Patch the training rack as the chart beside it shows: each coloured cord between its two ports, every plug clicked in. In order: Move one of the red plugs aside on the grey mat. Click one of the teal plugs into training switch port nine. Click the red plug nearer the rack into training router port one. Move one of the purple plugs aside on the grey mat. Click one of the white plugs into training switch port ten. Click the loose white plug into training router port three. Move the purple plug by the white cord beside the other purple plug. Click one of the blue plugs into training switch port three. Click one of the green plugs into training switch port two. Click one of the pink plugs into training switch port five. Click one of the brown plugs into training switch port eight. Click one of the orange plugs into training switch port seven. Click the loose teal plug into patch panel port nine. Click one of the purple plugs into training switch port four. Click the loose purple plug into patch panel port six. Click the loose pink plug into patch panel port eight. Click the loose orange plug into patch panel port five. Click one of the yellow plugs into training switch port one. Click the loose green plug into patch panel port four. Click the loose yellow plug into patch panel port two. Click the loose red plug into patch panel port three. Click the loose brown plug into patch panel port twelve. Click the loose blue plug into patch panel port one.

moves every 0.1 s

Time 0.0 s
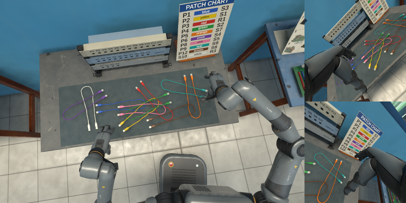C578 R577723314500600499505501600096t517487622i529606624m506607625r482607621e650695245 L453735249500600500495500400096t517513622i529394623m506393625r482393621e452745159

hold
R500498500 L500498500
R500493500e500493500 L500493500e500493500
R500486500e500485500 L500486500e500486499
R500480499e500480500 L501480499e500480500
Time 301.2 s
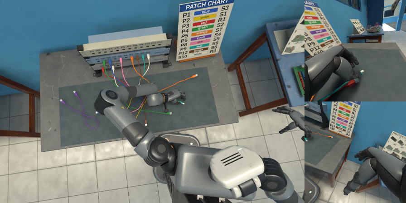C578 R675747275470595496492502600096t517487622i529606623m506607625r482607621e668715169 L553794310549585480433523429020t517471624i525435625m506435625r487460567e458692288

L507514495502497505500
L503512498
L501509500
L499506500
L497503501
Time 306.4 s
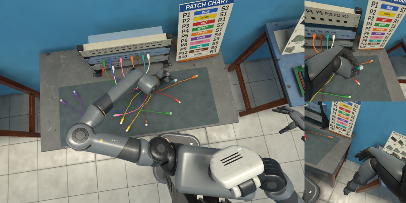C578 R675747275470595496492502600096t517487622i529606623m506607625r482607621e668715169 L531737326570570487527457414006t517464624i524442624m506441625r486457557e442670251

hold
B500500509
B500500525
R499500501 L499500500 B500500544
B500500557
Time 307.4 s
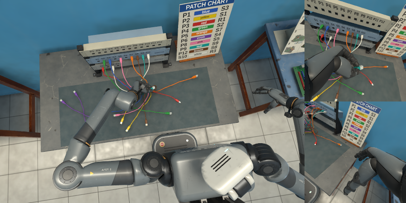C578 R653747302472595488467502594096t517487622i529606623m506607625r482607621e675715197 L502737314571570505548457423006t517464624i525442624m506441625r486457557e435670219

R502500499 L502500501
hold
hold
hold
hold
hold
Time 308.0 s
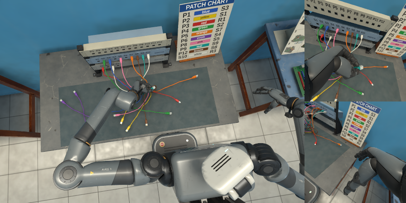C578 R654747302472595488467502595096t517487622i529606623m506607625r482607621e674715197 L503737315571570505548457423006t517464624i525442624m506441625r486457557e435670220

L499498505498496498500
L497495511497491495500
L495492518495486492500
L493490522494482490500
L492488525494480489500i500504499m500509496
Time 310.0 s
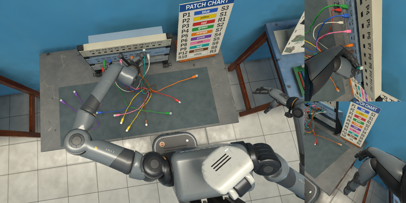C578 R654747302472595488467502594096t517487622i529606623m506607625r482607621e674715197 L493732361561523576548413489005t517463624i524442624m506441625r486457557e437678247

hold
Lt501490497
L499500501
L497500503499495499500
L495499505498491498500
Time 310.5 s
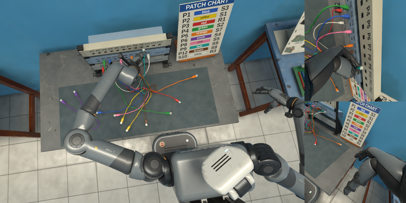C578 R654747302472595488467502594096t517487622i529606623m506607625r482607621e674715197 L493732362558523578548413491006t517464624i524442624m506442624r486457557e437678247

L496499504499492498500
L498499503499495499500
hold
L499499500500499500500
hold
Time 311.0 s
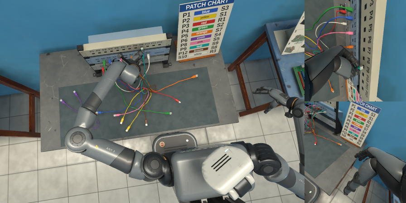C578 R654747302472595488467502594096t517487622i529606623m506607625r482607621e674715197 L491731363552524582547412496006t517464624i524442624m506442624r486457557e438678249

hold
L500500500
L499500501500501500500
L499500502
L499500502
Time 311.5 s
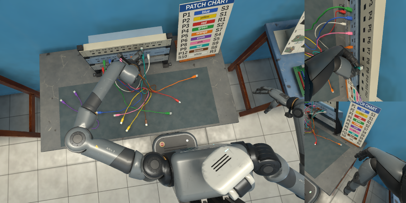C578 R654747302472595488467502594096t517487622i529606623m506607625r482607621e674715197 L491731364553524582547412495006t517464624i524442624m506442624r486457557e438678249

L499500503
L499500504
L500500505
L500500506t501489497i500504499m500509496
L500499508t501487496i500505498m500509495
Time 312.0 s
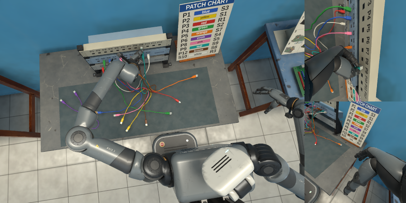C578 R654747301472595489467502594096t517487622i529606623m506607625r482607621e674715197 L491732365553524582547412496006t516464624i524442624m506442624r486457557e438679250

L500499509t502485495m500510495
L499499509t503484495i500506498
L499499508
R500501502 L499499508
hold
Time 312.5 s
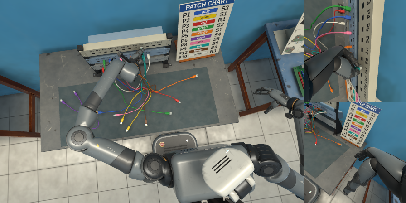C578 R654747301472595489467502594096t517487622i529606623m506607625r482607621e674715197 L491732365553524581547412496006t515464624i524443624m506442624r486457557e438679251

hold
hold
hold
L498499507
L499499506
L500500501500500500500t505484494
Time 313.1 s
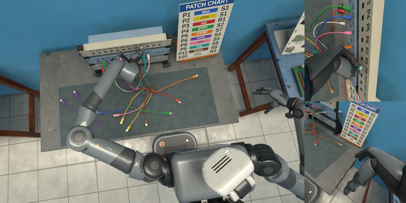C578 R654747301472595489467502595096t517487622i529606623m506607625r482607621e674715197 L491732365553524581547412496006t516464624i524443624m506442624r486457557e438679251

L500500498
L501500496
L501500494t502489497i500505498m500507497
Lt501490497i500505498
L500499498
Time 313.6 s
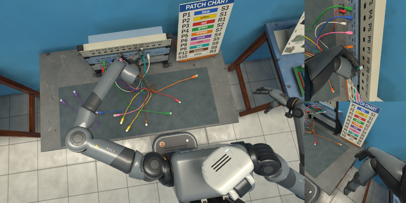C578 R654747302472595488467502595096t517487622i529606623m506607625r482607621e674715197 L491731364553524581547412496006t518464624i525442624m506442624r486457557e438678249

L500500499
hold
L500500500
hold
hold
L499500500502504499500
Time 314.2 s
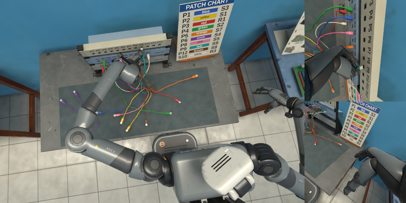C578 R654747302472595488467502594096t517487622i529606623m506607625r482607621e674715197 L492731363553524581547412495006t518464624i525442624m506442624r486457557e438678249

L498501501503507499500
L497501501503506499500t501489497
L498500500502503499500
hold
L501500500501501500500
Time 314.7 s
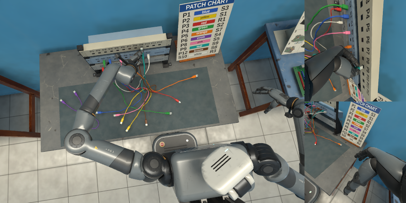C578 R654747302472595488467502594096t517487622i529606623m506607625r482607621e674715197 L491732364560520578545411489006t517464624i525442624m506442624r486457557e437680247

hold
hold
L500500500500500499500
L501501501500501498500
L501500502
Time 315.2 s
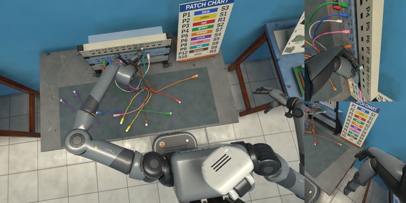C578 R654747302472595488467502594096t517487622i529606623m506607625r482607621e674715197 L491732364561518577543411487006t517464624i525442624m506442624r486457557e437680247

L500500503
L499500503
L499500503
L499499505
L500499506
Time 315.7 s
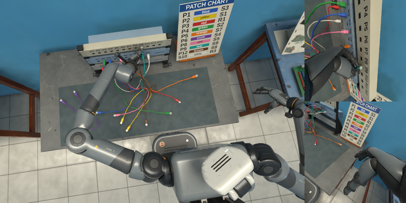C578 R654747302472595488467502594096t517487622i529606623m506607625r482607621e674715197 L491732365561518577543411487006t517464624i525442624m506442624r486457557e437681248

L501500507t501489497m500506497
L501499507t501488496i500506498m500507497
Lt502486495m500508496
L502499504t502484495i500507498m500509496
L502499504t502485495i500507497
hold
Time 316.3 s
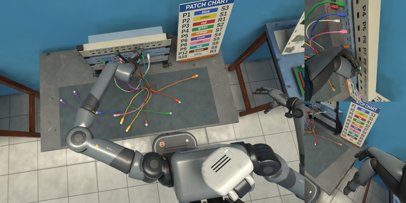C578 R654747302472595488467502594096t517487622i529606623m506607625r482607621e674715197 L491732367561518577543411488006t517464624i525442624m506442624r486457557e437682249

hold
Lt501492498i500504499m500505498
Lt501500500i500500501m500501500
Lt500501500i500499500m500499500
Lt500502500i500498500m500498500
Lt500502500i500497500m500498500
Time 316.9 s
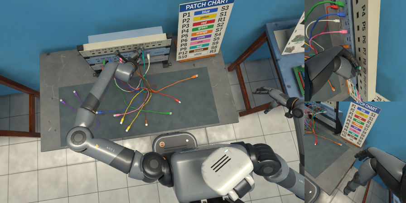C578 R654747302472595488467502594096t517487622i529606623m506607625r482607621e674715197 L491732367561518577543411488008t517465624i525442624m506440624r486457557e437682250

Lt500503500i500496501m500498500
Lt500505500i501492501m500495500r500501504
Li501490501r500501505
L501500502i501490501r500501505
Li501490502m500499500r500501505
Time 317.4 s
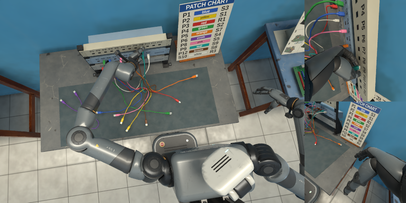C578 R654747301472595489467502595096t517487622i529606623m506607625r482607621e674715197 L491731367561518577543411487019t517471624i525437623m506435624r487458561e437682250

Li501490502m500501500r500501504
L499502502m500501500r500501504
L499502501i501490503
L498503500
L499503497500499505500
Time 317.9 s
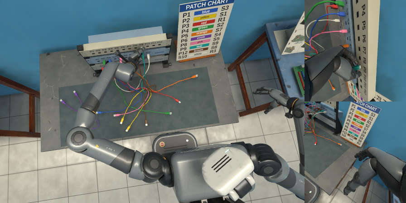C578 R654747301472595489467502595096t517487622i529606623m506607625r482607621e674715197 L491731367561518577543411487021t517471624i525432625m506435624r487460567e437682249

L501503493501497515500
L503501490502495523500e505484506
L504499489502494526500i500506499e506485509
L504499490502494526500i499508499
L503499494503494526500i499507499
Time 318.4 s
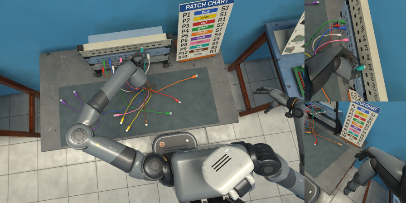C578 R655747302472595488467502595096t517487622i529606623m506607625r482607621e674715197 L491733362544536582574434489022t517471624i525431625m506435624r487460567e440676253

L503500497503494526500i500504499
L503499499503494525500
L504499500503493525500
L505500500503493526500
L505500500503494526500e522501530
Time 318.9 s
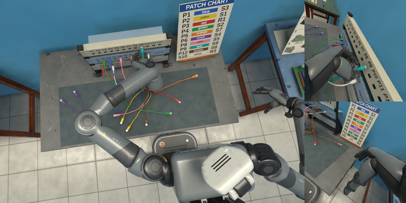C578 R654747302472595488467502594096t517487622i529606623m506607625r482607621e674715197 L492733361516546587597477495020t517471624i525435624m506435624r487460567e447676266

L504501500502494526500e523499528
L503502499502494526500e527496528
L504502499503494525500e533493529
L504500500503495521500e531490524
L502500500502497512500e522492515
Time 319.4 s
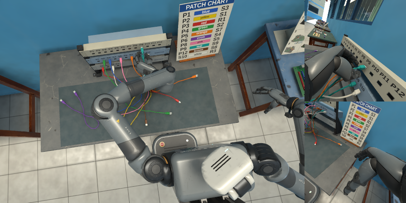C578 R654747302472595488467502595096t517487622i529606623m506607625r482607621e674715197 L493733361487542590598522503020t517471624i525435624m506435624r487460567e462673280

L500500500501498505500
hold
hold
hold
hold
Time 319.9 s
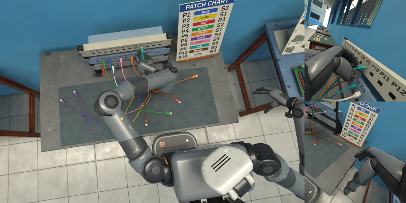C578 R654747302472595488467502594096t517487622i529606623m506607625r482607621e674715197 L492733361484541590596526505020t517471624i525435624m506435624r487460567e464672282

L501499499t500494500i500504500m500505500
L501498498e504493501
Lt500494500i500505500m500505500e507491502
Lt500494500i500505500m500505500
L500500501t500495500i500505500m500505500e505494501
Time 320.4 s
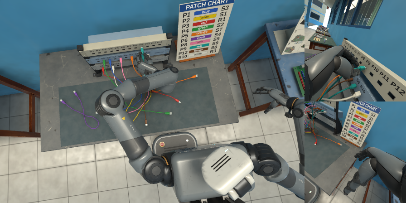C578 R654747302472595488467502594096t517487622i529606623m506607625r482607621e674715197 L493732361484540590596526505009t517465624i525440625m506441625r487460567e466670282

Lt500494500i500505500m500505500e506493502
Lt500497500i499505500m500505500
Lt500499499i499506500m500505500e506495502
L500501502i500501499m500505500
L500501503t501495499i500503499m500501500e507494502
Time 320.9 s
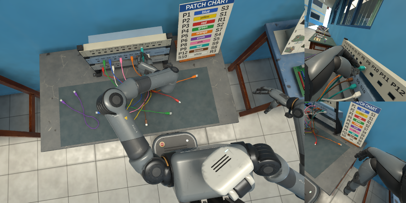C578 R654747302472595488467502594096t517487622i529606623m506607625r482607621e674715197 L493732361484540590596526506000t516463624i524445626m506449625r487460567e468666283

L500500504t502488497i500505498m500502498r500500499e508493502
L501500506t502488497i499506498r500500498e507494502
L501500508500501500500t502488496i499507497m500502498r500500497
L500500510t502490497i499507498
L500501514t502489497r500500498
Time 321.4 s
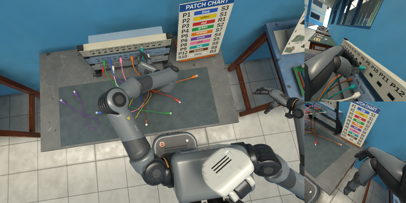C578 R654747301472595489467502594096t517487622i529606623m506607625r482607621e674715197 L492732361484540590596526506000t516460624i524444625m506450623r487460564e471664283

L500502516t502488496i499508497m500502499
L500503517t502492498i499506498m500501500
L501503516
R500501504 L502503516t502490497i499507498m500502499
L503504516
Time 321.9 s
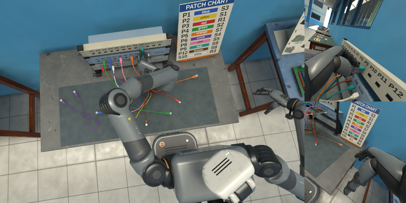C578 R654747300472595489467501594096t517487622i529606623m506607625r482607621e674715197 L493731363483540590596526506000t516460624i524444626m506450624r487460563e472665284

L502503513t502488496i499508497m500503499
L500502509t502487496i499509497
L499502508t503486495m500503498r500499499
Lt503485495i499510497m500504498
Lt503484494i499511496
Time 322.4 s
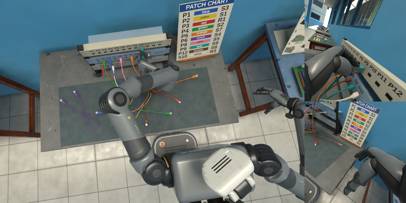C578 R655747301472595489467502595096t517487622i529606623m506607625r482607621e674715197 L493731363484540590596526506000t516459624i524444626m506451623r487459562e471664284

R499501503 L499502509t503483494m500504498r500500499
Lt503482493i499512495m500505497
Lt503481493
Li499513495
L500502508t503488495i499508497m500499499r500500501
Lt502502499i500497499m500490501r500501503
L500501507t501511500i501491499m500486501r500501505
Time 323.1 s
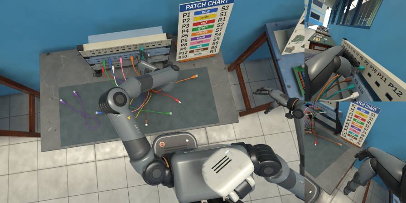C578 R654747301472595489467502595096t517487622i529606623m506607625r482607621e674715197 L493731363484540590596526506000t516460623i524443625m506450622r487459562e471664284

L500500504t501512500i501491499m500484502
L502497496t501511500i501490500m500491501e504490498
L503492486t500505500i501492501r500500501e505482495
L506484470498499500500t500501500i500499500e500479490
L505478458497497500500e494478485
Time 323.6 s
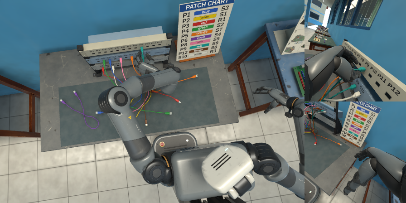C578 R654747302472595488467502595096t517487622i529606623m506607625r482607621e674715197 L494728357484541590596526505022t517472623i525433624m506435624r487460567e472658281

L497477454496496500500i500502500
L486479457496496500500
R499500501 L469486466496496501500
L455494476496496501500
L448500483495496500500
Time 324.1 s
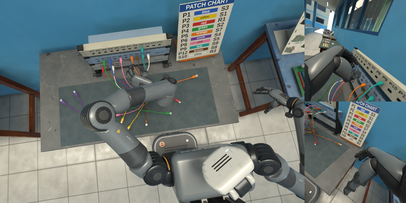C578 R654747302472595488467502594096t517487622i529606623m506607625r482607621e674715197 L482719337478547585596528510021t517472623i525435624m506435624r487460567e460649266

L448506486495495500500
L449512488496495500500
L450518489496496500500
L451523490496496500500
L452527491496495500500
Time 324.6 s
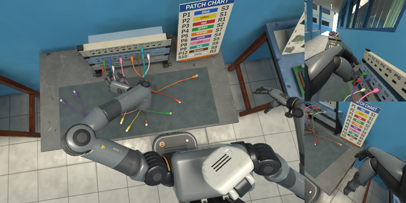C578 R654747302472595488467502594096t517487622i529606623m506607625r482607621e674715197 L458725330472554580595528514021t517472623i525435624m506435624r487460567e446654248

L454529491496495500500e482522480
L455529492496496500500e483523479
L454529491495496499500e487520481
L455528491496496499500e491515486
L455529492496496499500e494513492
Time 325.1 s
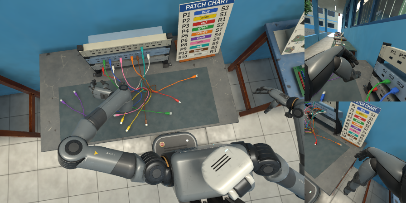C578 R654747302472595488467502595096t517487622i529606623m506607625r482607621e674715197 L432741325467560572594528519021t517472623i525435624m506435624r487460567e438664238

L456529492496496500500e494514494
L454529492495495500500e495513497
L455529492496496499500e498509503
L455530492496496498500
L456529492496496499500
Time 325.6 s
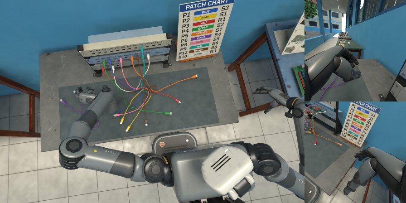C578 R654747302472595488467502595096t517487622i529606623m506607625r482607621e674715197 L405759320462567564593529525021t517472623i525435624m506435624r487460567e436671238

L456531492496496499500
L459532492496496499500
L464536493495496499500
L472540495496496498500
L484537498497497499500
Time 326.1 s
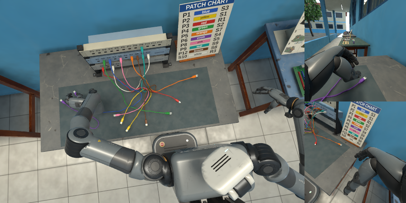C578 R654747302472595488467502595096t517487622i529606623m506607625r482607621e674715197 L384779316459572556591529529021t517472623i525435624m506435624r487460567e437680248

L493530500
L499519500
L500509500500499500500
L501503500
hold
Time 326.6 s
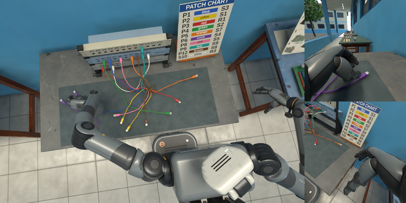C578 R654747302472595488467502595096t517487622i529606623m506607625r482607621e674715197 L382788316458573554591529531021t517472623i525435624m506435624r487460567e439687254

hold
hold
L497504506
L493508512499500499500
L492514517
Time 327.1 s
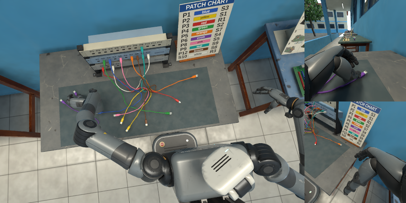C578 R654747302472595488467502594096t517487622i529606623m506607625r482607621e674715197 L381790318459573554591529530021t517472623i525435624m506435624r487460567e440690256

L491518518
L494520512499500499500
L497518506
L498512501
L500507500
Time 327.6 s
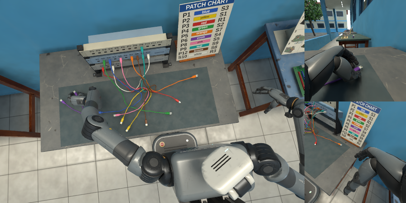C578 R654747302472595488467502595096t517487622i529606623m506607625r482607621e674715197 L378799324460575553591528530021t517472623i525435624m506435624r487460567e444700262

hold
L500503500
hold
Lt498501501
Lt498500500i500502500m500502500
L499502501t498497500i500504500m500504500
L499503501t498497500i500504500m500504500
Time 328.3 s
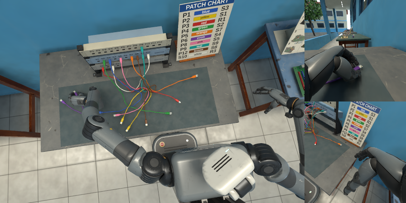C578 R655747302472595488467502595096t517487622i529606623m506607625r482607621e674715197 L379800324460574553591528530015t518469623i525437624m506437624r487460567e444700262

L499503501i500504500m500504500
Lt499497500i500504500m500504500
Lt499497500i500504500m500505500
L498503500t499497500i500505500m500505500
Lt499501500i500505500m500499500
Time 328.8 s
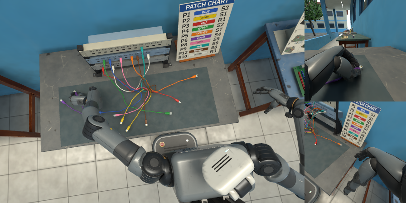C578 R654747302472595488467502594096t517487622i529606623m506607625r482607621e674715197 L378800324459574553591528530008t518467624i524444625m506442625r487460567e444701262

Li500505500
Lt499497499i500501499m500502499
Lt500490497i500504498m500506498r500500498
Lt500484495i499507497m500509497r500500497
Lt501483494i499509496m500509496r500500497
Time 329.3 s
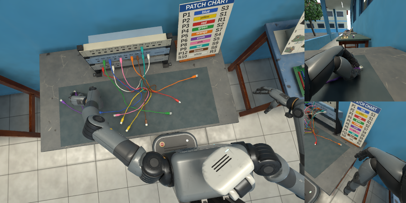C578 R654747302472595488467502594096t517487622i529606623m506607625r482607621e674715197 L378800324459574553591528530005t518465623i524444625m506442624r487460564e444701262

Lt501484495r500500497
L500502501m500509496r500500497
L501494500r500500497
L501482500500501500500i499509497r500500497e495481496
L500465497500502500500t500491497i500502500m500508497r500500497e490467489
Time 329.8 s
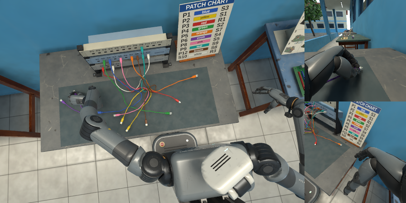C578 R654747302472595488467502594096t517487622i529606623m506607625r482607621e674715197 L378797324460574553591528530002t518463623i524449623m506441625r487460560e443697262

L501453493500504500500i500499500m500509496
L504447494500506500500t500490497r500499498
L507447499500506500500t501488496i500501500m500511495
L511449509500506500500t501487495i500502500r500499499
L514450518500506500500t500486495r500499499
